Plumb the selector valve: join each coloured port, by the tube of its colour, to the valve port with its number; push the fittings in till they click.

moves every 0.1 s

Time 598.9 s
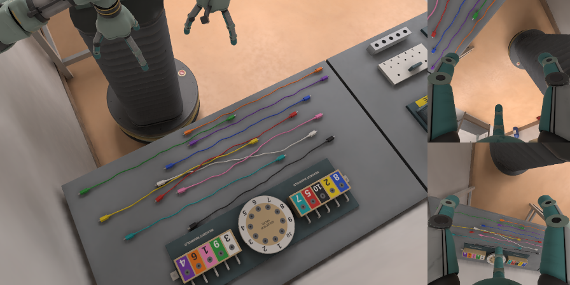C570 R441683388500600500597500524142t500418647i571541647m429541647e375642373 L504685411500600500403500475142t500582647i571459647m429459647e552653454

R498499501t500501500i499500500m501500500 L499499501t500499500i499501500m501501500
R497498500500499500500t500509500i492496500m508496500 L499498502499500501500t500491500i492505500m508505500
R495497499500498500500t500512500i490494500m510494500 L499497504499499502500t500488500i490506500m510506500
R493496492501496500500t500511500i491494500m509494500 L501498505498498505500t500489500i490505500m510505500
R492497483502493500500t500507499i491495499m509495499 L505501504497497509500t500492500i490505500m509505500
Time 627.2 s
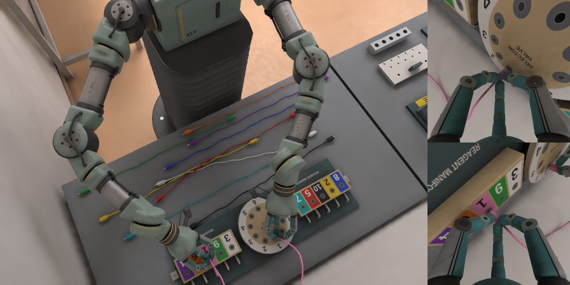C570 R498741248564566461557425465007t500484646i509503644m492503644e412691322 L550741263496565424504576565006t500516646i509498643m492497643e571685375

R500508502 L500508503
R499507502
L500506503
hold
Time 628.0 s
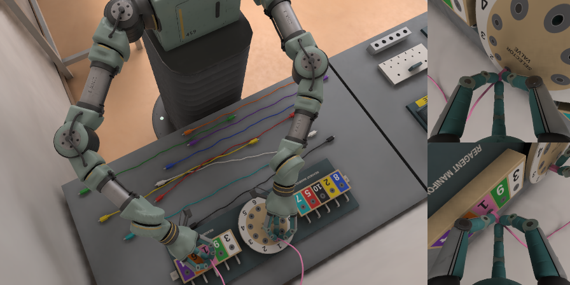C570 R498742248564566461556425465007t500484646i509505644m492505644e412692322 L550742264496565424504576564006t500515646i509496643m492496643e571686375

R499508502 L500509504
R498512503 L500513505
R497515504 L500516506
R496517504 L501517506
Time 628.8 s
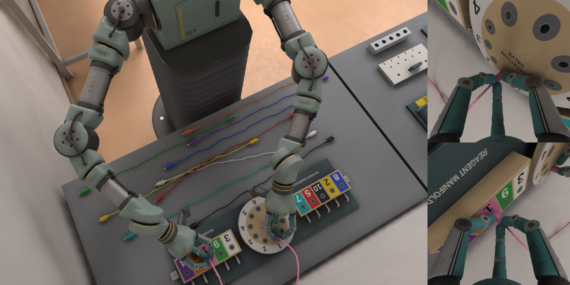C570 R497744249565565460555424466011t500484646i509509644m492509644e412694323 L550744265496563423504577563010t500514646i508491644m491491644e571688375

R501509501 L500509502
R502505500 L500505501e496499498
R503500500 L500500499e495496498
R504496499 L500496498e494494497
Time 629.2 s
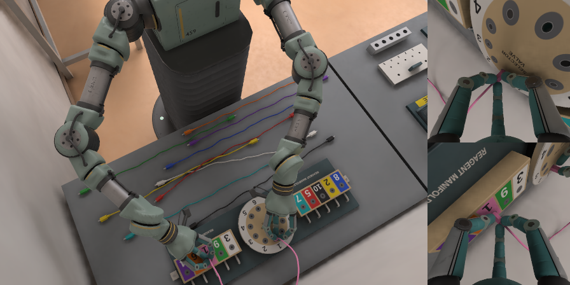C570 R497743248564566460556424465009t500484646i509507644m492507644e412693322 L550744264496564423504577564008t500514646i509493643m491493644e571687375

R504494500i489494494m512493493 L500494499
R503493500 L500493500
R502494501 L500494501
hold
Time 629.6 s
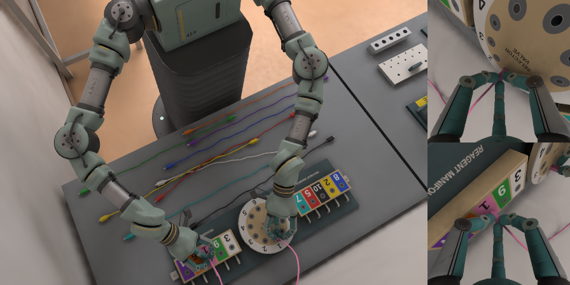C570 R498743248564567461557426465007t500484647i510503643m492503643e412692322 L550743263496565424504576565006t500515646i509498643m492497643e571685374

Lt500497499
Li487503493m513502493
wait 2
Ri505507504m493507504 Lt500499500i505493504m494493504
Rt500502500i506508505m492508505 Li506492505m493492505
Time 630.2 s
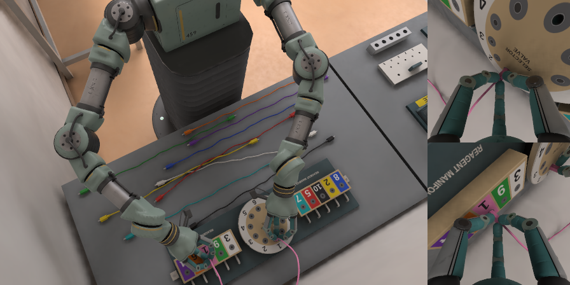C570 R498742248563567461557426465008t500483647i510503644m492503643e412692322 L550742263496566425504576565007t500516646i509498643m491497643e571685374

Ri506509505m491508505 Li507491505m492492505
R500498502i503503502m497502502 L500497504i503496502m496497502
R497494504t500502499i500499499m501499499 L500494508500501500500i500501500m500501500
R494488508500498501500i498498499 L503488515502501499500t500498500i499502499m502502499
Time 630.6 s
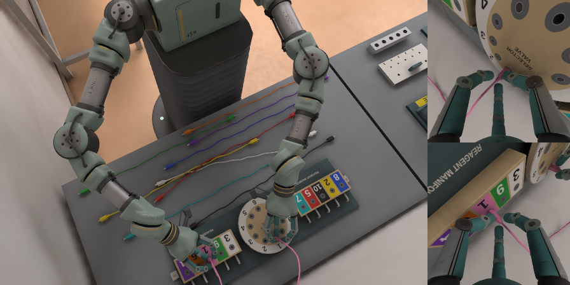C570 R498742248564567461557426465018t500484647i515510648m485509648e412691322 L550742264496565424504576565019t500516647i515490648m485490648e571684375

R489480514499494505500 L509481527506503496500
R487476519497489509500t500499500e489482501 L514476539510506494500t500501500i499501499
R488476521496484512500 L519476546514508491500t500501500
R491479521496481514500 L522480548517510490500
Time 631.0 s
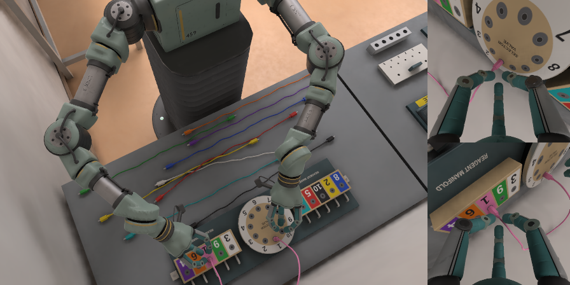C570 R494736252562570465564429472015t500485646i513508647m486508647e408687323 L554736272496571430511570570016t500516647i514492647m486492647e580676379

R494484520496480515500 L524485546519510489500
R497488518497480515500 L525489543520511489500
R499491517496480515500 L524492540520511489500
R500493516496479515500 L524493539520511489500
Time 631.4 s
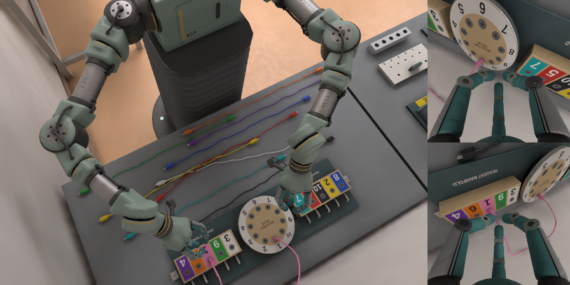C570 R492732258557578475579439490016t500484646i513508647m486508647e408682322 L561733286498584446527553581016t500516647i514492647m486492647e587668383

R500495516496479515500 L524495538520511489500
R501495516496479515500 L524495537519510489500e501485503
R502496516496480515500 L524497536519510489500
R502498515496480516500 L524498536519510489500
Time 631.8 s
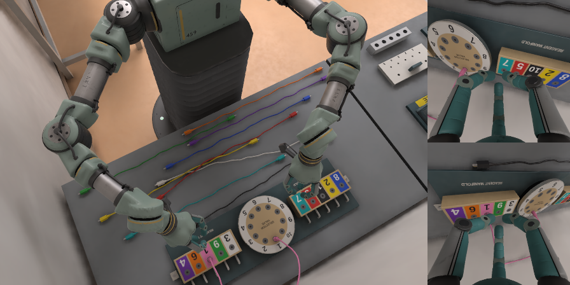C570 R492731262548586483587453511016t500484647i513508647m486508647e412680321 L569732297504593463541532585016t500516647i514492647m486492647e589663385

R503499515496480516500 L524500536520510489500
R503500515496480516500 L524501535520511489500
R503500515496480515500 L524501535519511489500
R503501515496479515500 L524502535519511489500
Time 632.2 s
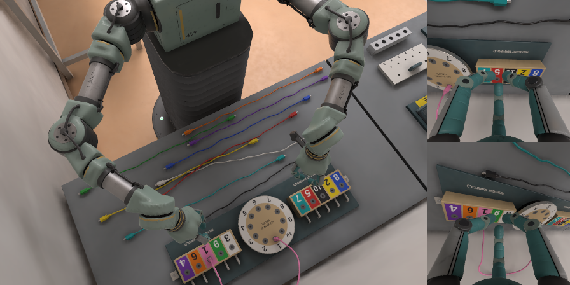C570 R493732267537592488590468531016t500484647i513508647m486508647e417677319 L576732308512598482553509584016t500516647i514492647m486492647e589660386

R502502515496479515500 L524503535519510489500
R503503515496479515500 L525504535519510489500
R503505515496480516500 L524506535519510489500
R503506515496480516500 L525507535519510489500
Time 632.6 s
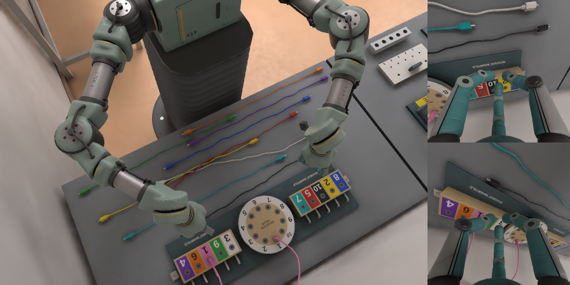C570 R493733271524597491584484552016t500484647i513508647m486508647e422676318 L584734319522598500562486577016t500516647i514492647m486492647e589659386

R503508515496480516500 L524509535519510488500
R502509515496480515500 L524511535519510488500
R503512515496479515500e521499497 L524514535519510488500e496508496
R502515515496480515500 L523517535519510489500
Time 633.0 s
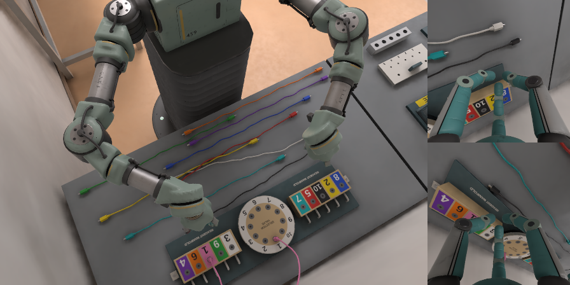C570 R493737275510599491572499569016t500484647i513508647m486508647e427675317 L592737330535592516566463565016t500516647i514492647m486492647e589660386

R504520516496480515500 L523521535519510489500
R504525516496481514500 L521526533518510490500
R505530515496483512500 L517532528516509491500e498532494
R505533513497486510500 L512535521513507493500e497537494
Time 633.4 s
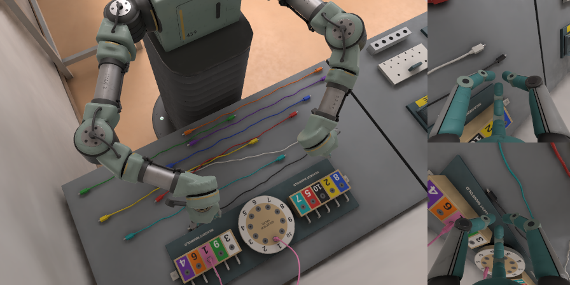C570 R494744279497599487556512582016t500484647i513508647m486508647e432676317 L599745340547583529568445549016t500516647i514492647m486492647e589665385

R505530510 L506530513508504495500e497535495
R504523506499495504500 L502523507
R502513504
L499506502
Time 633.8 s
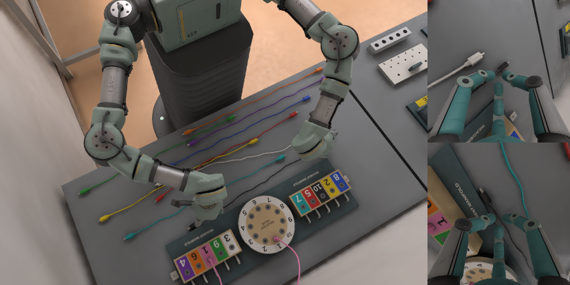C570 R495752281492599485548517586016t500484647i513508647m486508647e435681316 L600753343551579533567439543016t500516647i514492647m486492647e588673384

hold
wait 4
L500499501
R500499501 L500499500
hold
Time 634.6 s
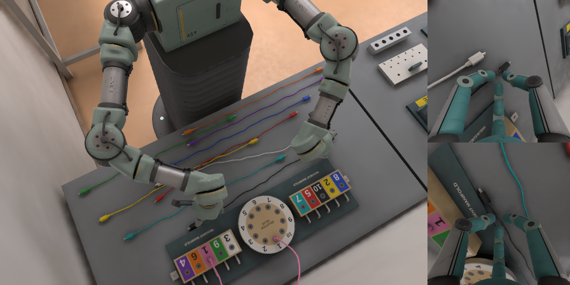C570 R495753281492599485548517586016t500484647i513508647m486508647e436681316 L600754343551579533567439543016t500516647i514492647m486492647e588674384

hold
hold
R500498501
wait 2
R499498500498503502500
R499498499496507504500
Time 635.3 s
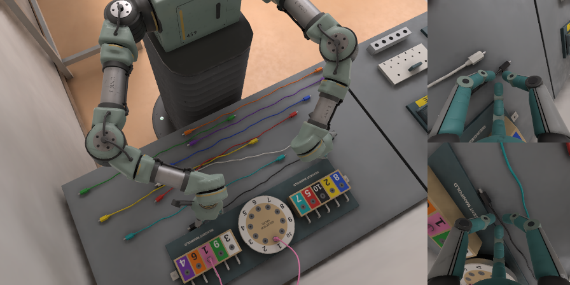C570 R495753281491598485549518585016t500484647i513508647m486508647e436681316 L600754343551579533567439543016t500516647i514492647m486492647e588674383

R498499497494513507500
R497499495492517509500
R496499494490520511500
R496499493489521512500
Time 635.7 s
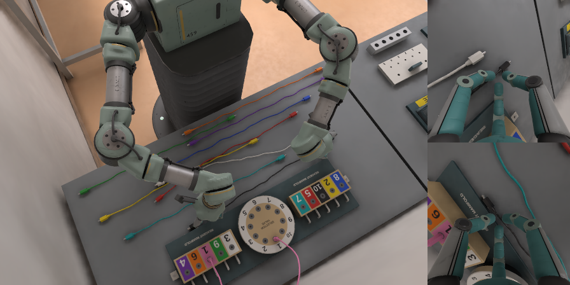C570 R494753279479596479560529574016t500484647i513508647m486508647e441680316 L600754343551579533567439543016t500516647i514492647m486492647e588674383

R496500493489522512500
R496500493489522512500
R496501493489522512500
R496502493489522512500
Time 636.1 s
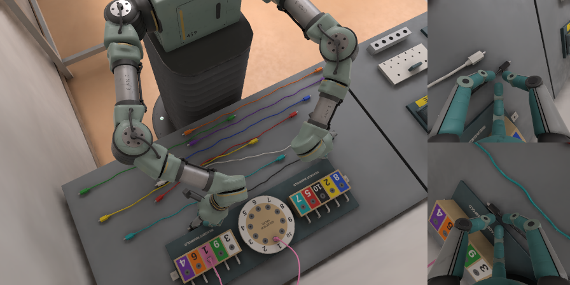C570 R492754276462589476571545554016t500484647i513508647m486508647e451678317 L600754343551579533567439543016t500516647i514492647m486492647e588674383

R496504493489522512500
R496506493490521512500
R497509494491517510500
R497510497493513508500
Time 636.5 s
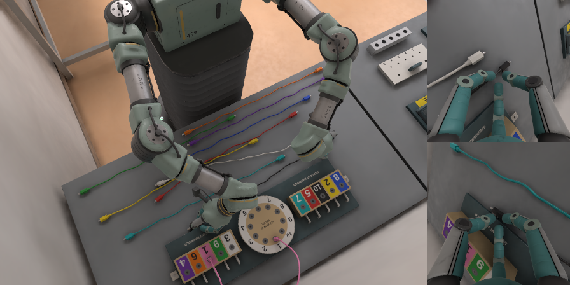C570 R491756274446581477574558533015t500484647i513508647m487507646e463681319 L600754343551579533567439543016t500516647i514492647m486492647e588674383

R496508502
R494506508
R492504511i500499499m498504502
R491503513m498506503
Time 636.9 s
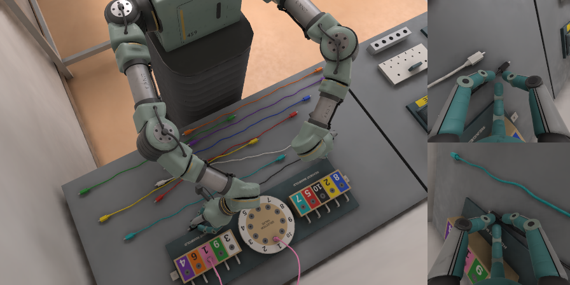C570 R490757275443579477574562528013t500484646i513508647m487502644e466683320 L600754343551579533567439543016t500516647i514492647m486492647e588674383

R490502514m498507504
R491502515i501500500
R491501515m498508503
R492499514m498508502
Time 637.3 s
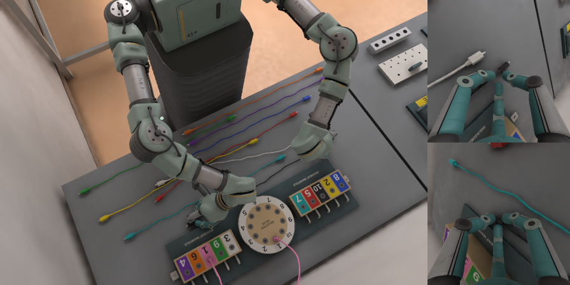C570 R487757279443579477574562527015t500484646i513507646m486507647e463681319 L600754343551579533567439543016t500516647i514492647m486492647e588674383

R497494510501501499500
R502488506502502498500m500506501
R510484502502505496500
R516484500503507494500m501500499
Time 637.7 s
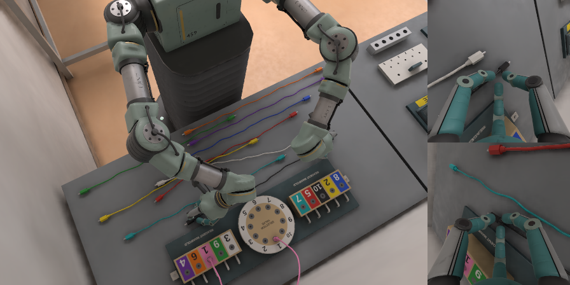C570 R488755280444580480576560526018t500484646i514507646m486513648e461679319 L600754343551579533567439543016t500516647i514492647m486492647e588674383

R517490500502507493500m501496498
R513496500502505494500
Rm500497499
R503500501
